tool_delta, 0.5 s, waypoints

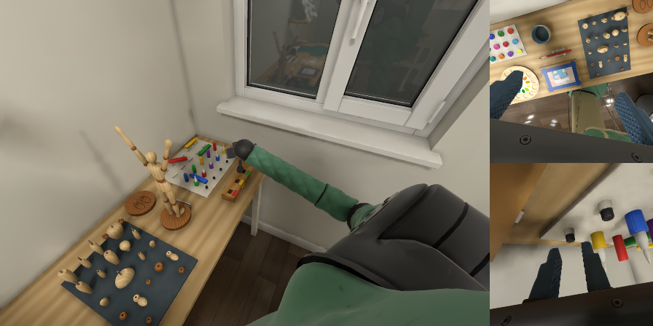R -52 682 788, -25 67 70, -94 0 -33, 25. L -548 101 136, 0 100 0, 80 0 60, 110. Base. Head -37 43. Camera 1512, 0 69 72, 100 0 0

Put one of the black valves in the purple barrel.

R500500527500500500501 L500500500 B500500500
